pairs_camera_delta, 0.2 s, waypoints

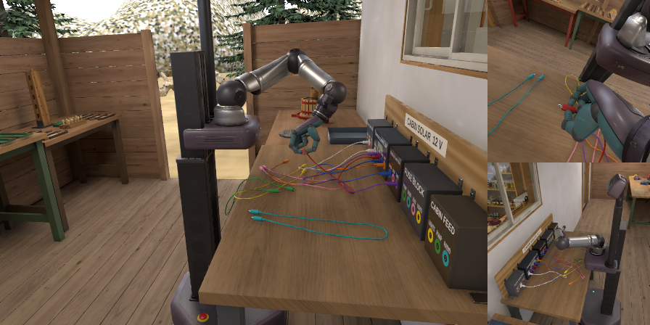R 206 -25 1170, 4 100 -4, -97 5 23, 1, tips 17 35 106, 18 57 107, 7 45 62, -10 43 56, -22 42 51. Base. Camera 1309, -5 -95 -32

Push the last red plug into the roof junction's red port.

position x=+39 y=-43 z=+61 rotation rx=-0.8 ry=-13.4 rz=-5.6 grip=-1 thumb thumb_x=+2 thumb_y=+15 thumb_z=-8 index index_x=+3 index_y=-14 index_z=-9 middle middle_x=+0 middle_y=+0 middle_z=+0 ring ring_x=+0 ring_y=+0 ring_z=+0 little little_x=+1 little_y=-1 little_z=+1 | base forward=+0 left=+0 turn_left=+0.0
